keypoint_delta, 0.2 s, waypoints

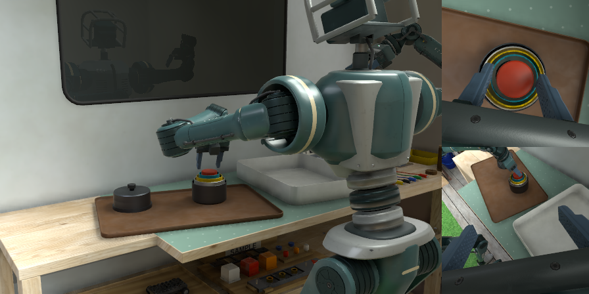R 438 67 1562, -82 57 2, -2 -7 100, 110. L -44 386 1587, -14 89 44, 96 1 29, 59. Base. Camera 1338, 0 20 98, 100 0 0

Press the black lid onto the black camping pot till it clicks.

R500500500 L471483492472499497510499499 B500500500
